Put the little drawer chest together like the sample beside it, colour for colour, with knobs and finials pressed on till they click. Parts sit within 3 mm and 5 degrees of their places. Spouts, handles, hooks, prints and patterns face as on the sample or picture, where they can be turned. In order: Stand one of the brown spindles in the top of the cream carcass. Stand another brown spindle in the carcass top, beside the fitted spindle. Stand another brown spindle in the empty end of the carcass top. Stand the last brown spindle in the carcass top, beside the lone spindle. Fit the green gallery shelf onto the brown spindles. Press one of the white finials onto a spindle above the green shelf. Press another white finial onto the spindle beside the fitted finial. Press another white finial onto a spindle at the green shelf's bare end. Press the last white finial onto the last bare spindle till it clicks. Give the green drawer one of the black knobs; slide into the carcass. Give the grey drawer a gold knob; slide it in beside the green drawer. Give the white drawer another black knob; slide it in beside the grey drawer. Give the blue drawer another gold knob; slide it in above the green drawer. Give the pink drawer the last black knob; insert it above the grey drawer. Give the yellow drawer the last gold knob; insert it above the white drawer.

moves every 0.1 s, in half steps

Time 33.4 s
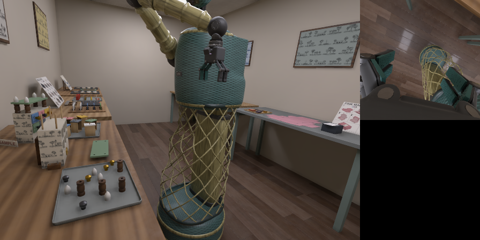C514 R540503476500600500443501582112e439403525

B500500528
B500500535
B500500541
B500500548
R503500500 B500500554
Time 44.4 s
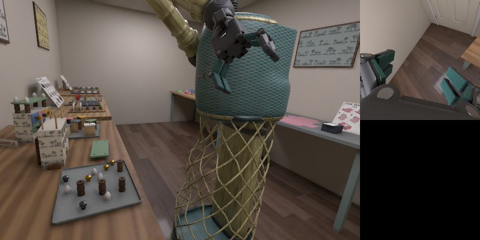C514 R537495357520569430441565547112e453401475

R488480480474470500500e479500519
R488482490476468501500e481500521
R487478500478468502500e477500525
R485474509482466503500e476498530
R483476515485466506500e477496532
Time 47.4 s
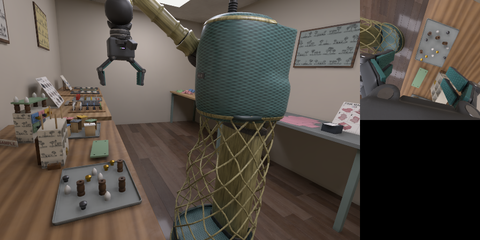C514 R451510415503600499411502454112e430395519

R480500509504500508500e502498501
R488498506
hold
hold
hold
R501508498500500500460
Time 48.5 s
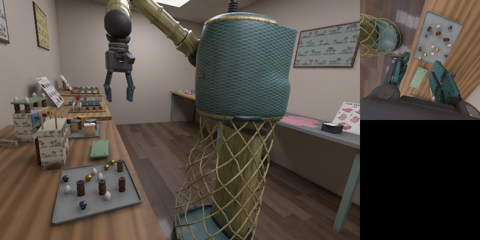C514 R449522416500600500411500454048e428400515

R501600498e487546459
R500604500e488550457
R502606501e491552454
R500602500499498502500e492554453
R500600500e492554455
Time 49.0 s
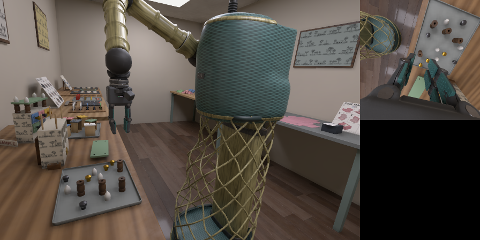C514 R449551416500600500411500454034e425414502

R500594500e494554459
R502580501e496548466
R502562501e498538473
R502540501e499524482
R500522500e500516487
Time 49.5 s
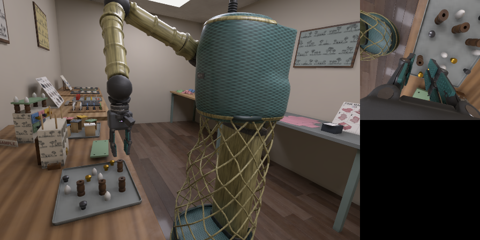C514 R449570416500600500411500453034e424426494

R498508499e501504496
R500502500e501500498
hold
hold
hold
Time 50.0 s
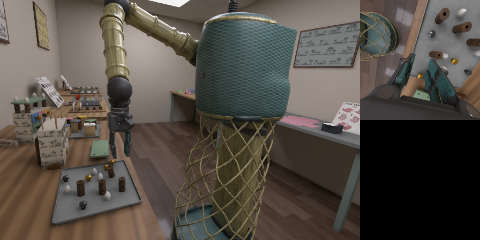C514 R449572416500600500411500453034e424427493

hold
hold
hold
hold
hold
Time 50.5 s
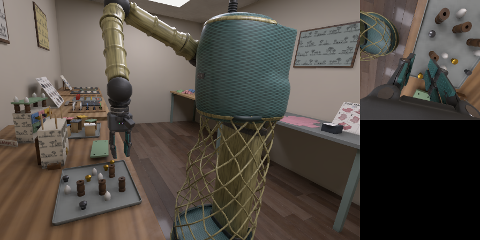C514 R449572416500600500411500453034e424427493

hold
R500500500500504500500
R500500497500508500500
R497498495500512500500
R495498491502520501500
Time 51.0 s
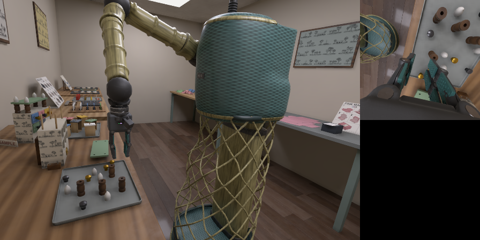C514 R449572416500600500409500458034e424426493

R493500489500528503500e506500489
R494500488499532502500e505500491
R494500488498534499500
R493500487500536500500
R491500485500538500500
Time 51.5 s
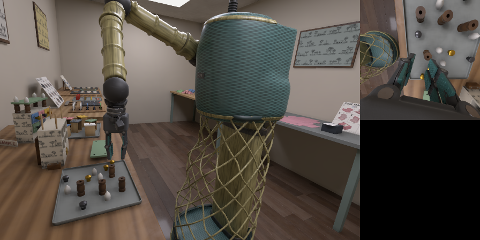C514 R447572412500600500401500488034e426426490

R491498485500538500500
R493498487499536502500e509498489
R493500487499532502500e507498491
R494500488500526500500
R493500489500522500500
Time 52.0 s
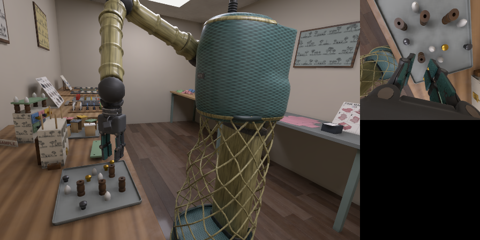C514 R445572409500600500402500519034e429425486

R495500491500514500500
R497500495500506500500
hold
hold
hold
R501498498
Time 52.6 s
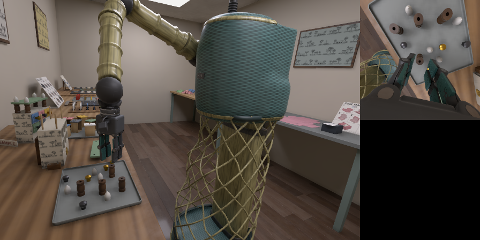C514 R444572407500600500403500526034e429425486

hold
hold
hold
R500512500
R501524498
R501536498
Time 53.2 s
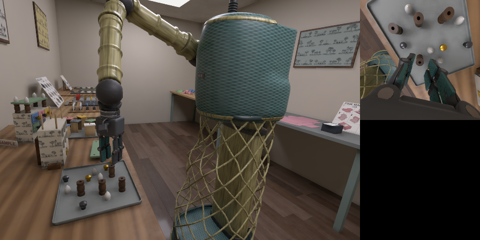C514 R444574407500600500403500526034e429427484

R500542497e498532483
R501542498e497534485
R500538500e498530486
R500528500
R500518500
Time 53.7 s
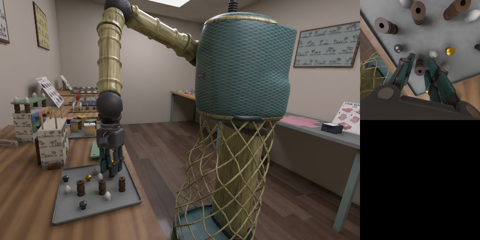C514 R444585407500600501404500526034e429434481

R500508500
hold
hold
hold
R500500500500500500466
hold
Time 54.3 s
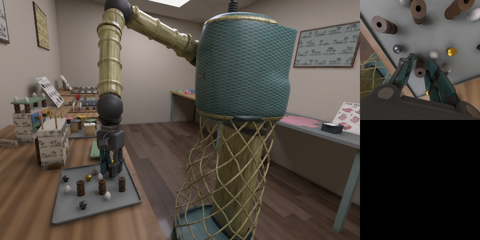C514 R444586407500600500403500526033e429435480

hold
hold
hold
hold
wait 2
R501492498
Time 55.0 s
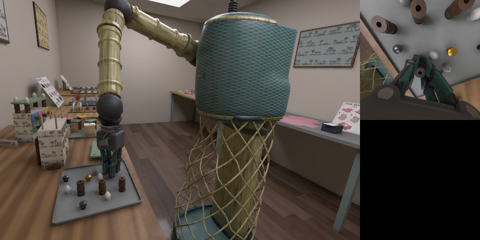C514 R444586407500600500403500526016e429435480

R500482500
R497466500500502500500
R494450501
R487432500500504500500e494460533
R477420500500508500500e491456544
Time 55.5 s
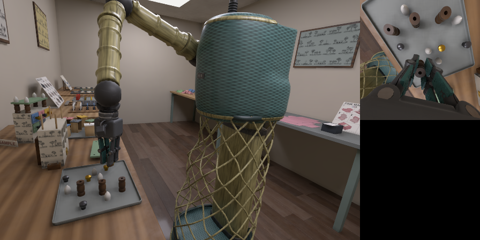C514 R441573407499600500404499529016e429427485

R462418500498512499500e490454548
R452418500498516499500e490458548
R443420498498522499500e490462548
R437424498497524500500e492466545
R432428499497526500500e493472541
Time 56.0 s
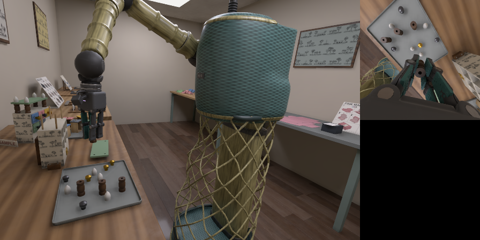C514 R428553407500600498410501544016e427416498

R429434499498528499500e493478538
R425436501500530500500e493482535
R423440503499530502500
R421444506497530500500
R420446510498532499500
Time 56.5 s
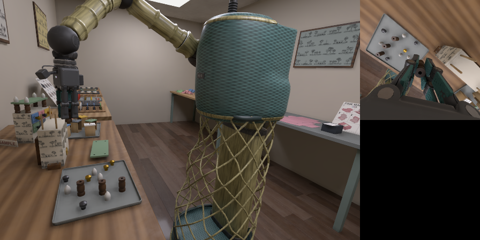C514 R408536408500600496426502567016e425410507

R421448516500534500500
R420452520502534501500e497490523
R420458526503532500500e491498524
R421466532503528500500e491500521
R424480534504522501500e490506515
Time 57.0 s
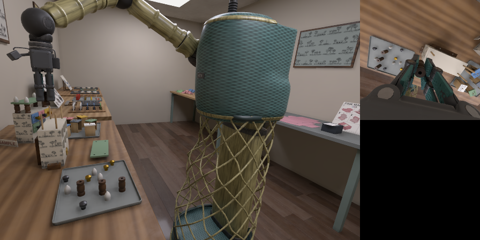C514 R383523415500600498451501587016e423409514

R434496532504518501500
R451512522503512500500
R466522514
R481522508502502501500
R493514505
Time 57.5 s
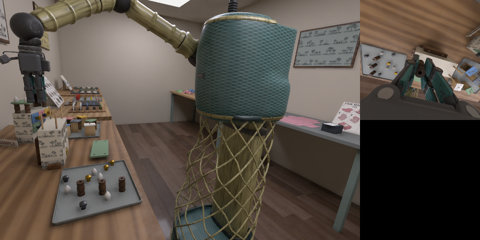C514 R373526420500600500458500591016e420413515

R502508501
hold
hold
hold
R500498500
hold
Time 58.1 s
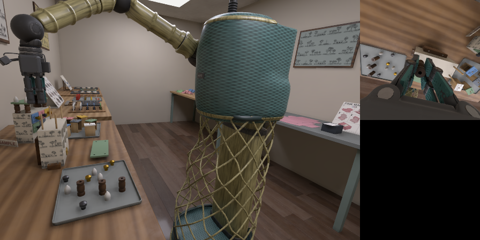C514 R373527421500600501458499591016e420413515

hold
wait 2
R504506498
R507512498
R510518498
R510522498
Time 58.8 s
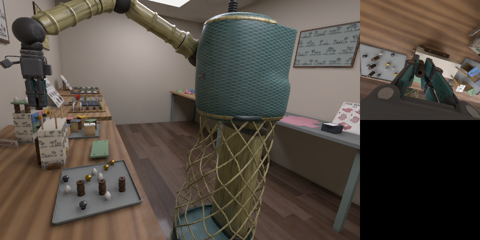C514 R374530420500600501458499591016e420414514

R508520499
R504516498
R501512498
R501512498
R501512498e495510503
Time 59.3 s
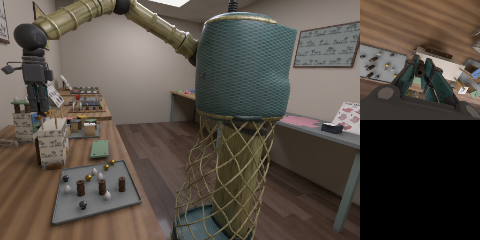C514 R375534420500600501458499591016e420416512

R500510500
R500506500
hold
hold
R500510500
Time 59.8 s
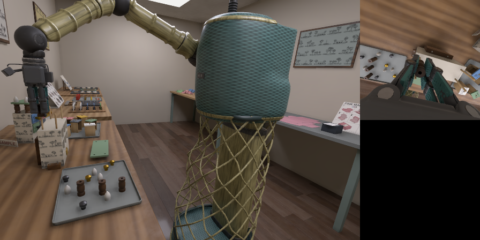C514 R375536420500600501458499591016e419417513

R500522500
R500536500
R500542500
R501542498
R501536498
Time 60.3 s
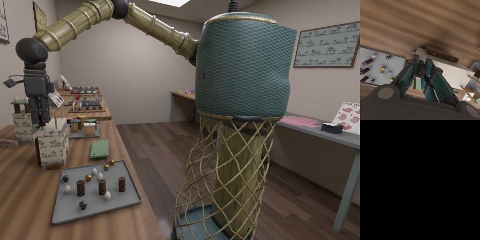C514 R375546420500600501458499591016e418422510

R500526500
R500516500
R502508501
hold
R500506500500500500500
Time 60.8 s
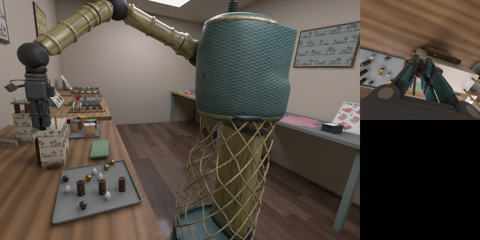C514 R375549420500600500458500591016e418424509

hold
R500506500500500500518
hold
hold
hold
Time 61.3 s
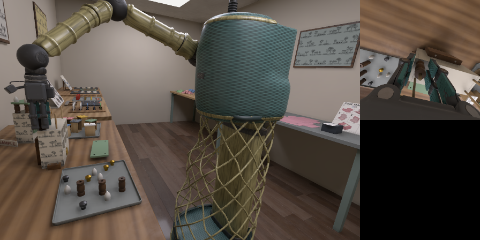C514 R375550420500600500458500591034e417424509

R503496500
R503490500e498500506
R500484500
R500468500
R505450497
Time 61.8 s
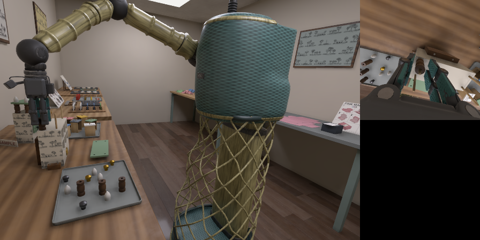C514 R375544420500600500458500591034e418422511

R515440491
R524444483
R538466472500502500500e516476487
R550496463e516490474
R559524458e515502458
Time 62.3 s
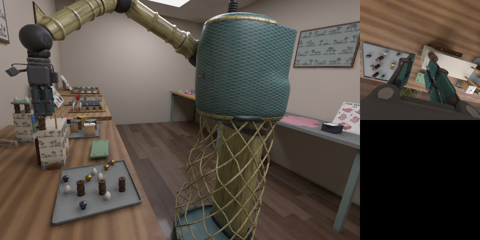C514 R385536413499600500459500591034e422415508

R564544452500502500500e516514448
R566556453e515522443
R563562456502502501500e517526444
R563564456
R565560454
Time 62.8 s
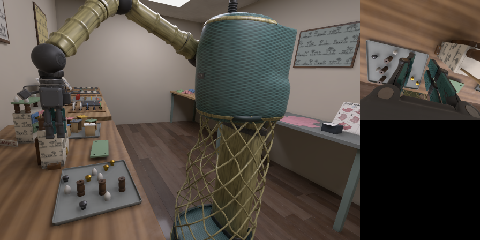C514 R402552400499600501460499592034e427421493

R567554451499502502500
R570548451
R571542449500504500500e528526443
R571538447e527530447
R566538450498504499500
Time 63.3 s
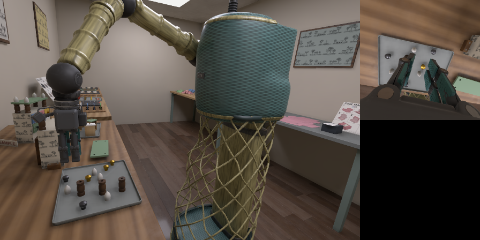C514 R421564386499600501463498593034e435428476

R558538457498506499500
R543538468498504499500
R526536480498502499500
R510526490
R505518497
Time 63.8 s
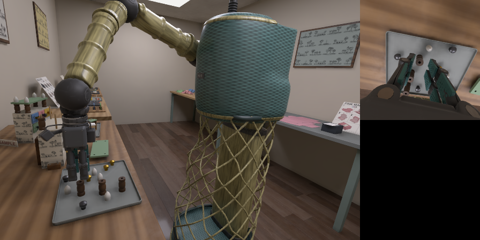C514 R429574379500600501465499594034e440435467

hold
hold
R500498500
hold
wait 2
R500508500
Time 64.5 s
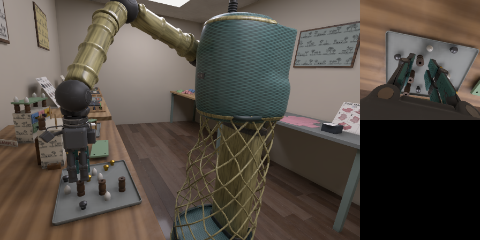C514 R429574379500600500465500594034e440435467

R500518500
R500530500e495524496
R497536500e493532497
R499538502
R500532500
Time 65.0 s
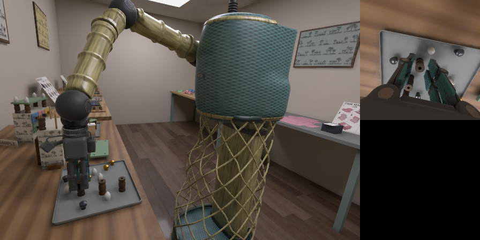C514 R429582379500600501465500594034e439442466

R502524501
R502516501
hold
R500502500
hold
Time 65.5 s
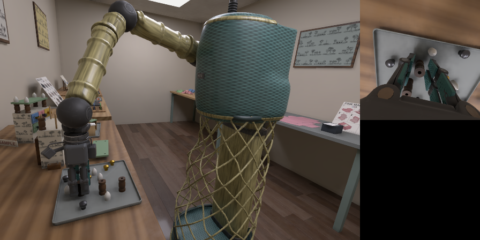C514 R429586380500600501465499594034e439445465

R501500498
hold
hold
R500500500500500500466
hold
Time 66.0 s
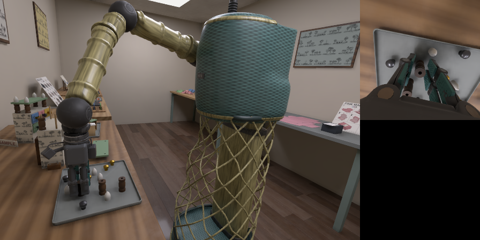C514 R429586379500600501465499594025e439445464

hold
hold
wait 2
R500492500
R500482500
R499464502
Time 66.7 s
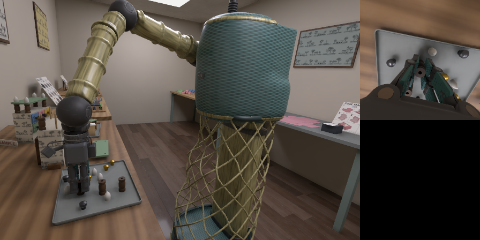C514 R429584379500600500465500594016e439443465

R495448506
R489432514e488454528
R481422521501500498500
R472418529501498498500
R466418537501496498500
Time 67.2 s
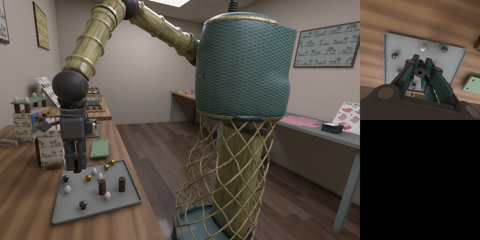C514 R425566384500600500465500594016e437429473

R461420543501496498500
R453426547501496498500e474454564
R449430551501494498500e471462569
R446436554501494498500e475462567
R443436555500496500500e479462565
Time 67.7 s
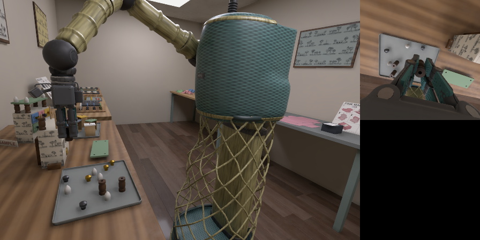C514 R414548395501600500460500592016e431416490

R443438555500496500500e480466566
R443438555502496501500e483468566
R442442556
R439444557500498500500
R439452557
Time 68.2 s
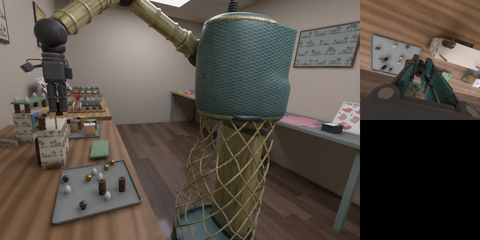C514 R397530412500600500457500590016e426407508

R441464555e485488557
R446480552502502501500e484498549
R459500539
R472512526
R486516514
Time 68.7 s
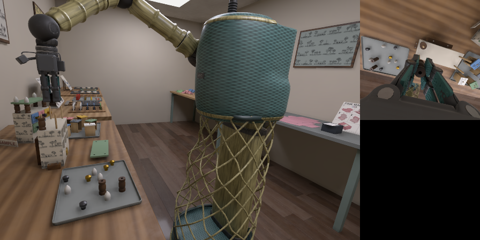C514 R384526424500600500458500591016e423407519

R495512506
R499508502
hold
hold
hold
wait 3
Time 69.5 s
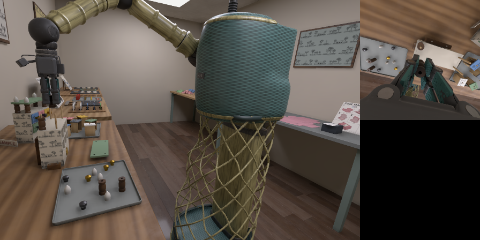C514 R383528425500600501458499591016e422407519

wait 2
R504504498
R508510496
R511516496
R512518494
R509518495
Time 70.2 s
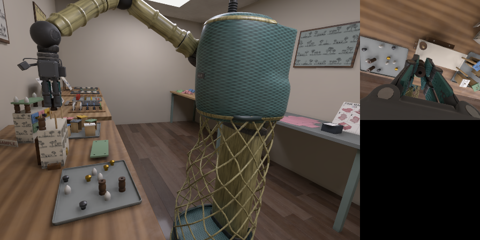C514 R385531424500600501458499591016e422408518

R505516497
R503512500
R502512501
R500512500
R500510500
